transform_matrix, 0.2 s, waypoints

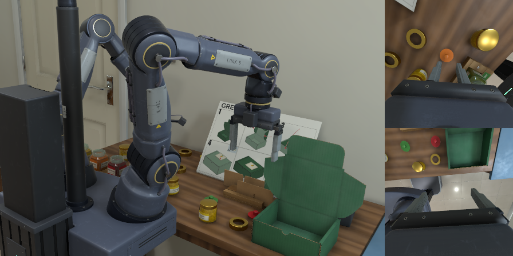R 230 -399 292, 0 0 -100, 0 -100 0, 110. L 411 67 91, 1 -4 -100, -91 -41 1, 36. Base. Camera -708 -857 686, 78 54 -31, 58 -81 4
right matrix: 1.000 -0.001 -0.001 0.230 -0.001 -1.000 0.000 -0.399 -0.001 0.000 -1.000 0.292; gripper: 0.110
left matrix: 0.413 -0.911 0.013 0.411 -0.910 -0.413 -0.044 0.067 0.046 0.006 -0.999 0.091; gripper: 0.036
base: 0.000 0.000 0.000

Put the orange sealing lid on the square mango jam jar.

right matrix: 1.000 -0.001 0.000 0.230 -0.001 -1.000 0.000 -0.399 0.000 0.000 -1.000 0.292
left matrix: 0.492 -0.871 0.006 0.420 -0.871 -0.492 -0.007 0.065 0.009 -0.001 -1.000 0.065
